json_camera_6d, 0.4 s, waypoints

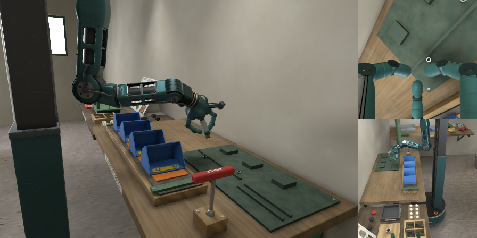R 105 55 890, 32 81 50, -74 54 -40, 25, tips 0 -21 136, 19 11 137, -18 10 137. Base. Camera 1242, 4 -97 -26
{"arm": {"position": [0.105, 0.055, 0.890], "rotation": [0.595, 0.236, -0.769, -0.737, 0.542, -0.404], "gripper": 0.025, "thumb": [0.000, -0.021, 0.136], "index": [0.019, 0.011, 0.137], "middle": [-0.018, 0.010, 0.137]}, "base": [0.000, 0.000, 0.000]}

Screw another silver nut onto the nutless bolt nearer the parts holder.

{"arm": {"position": [0.103, 0.127, 0.909], "rotation": [0.596, 0.235, -0.768, -0.736, 0.542, -0.406], "gripper": 0.025, "thumb": [0.000, -0.020, 0.136], "index": [0.019, 0.011, 0.137], "middle": [-0.018, 0.010, 0.137]}, "base": [0.000, 0.000, 0.000]}
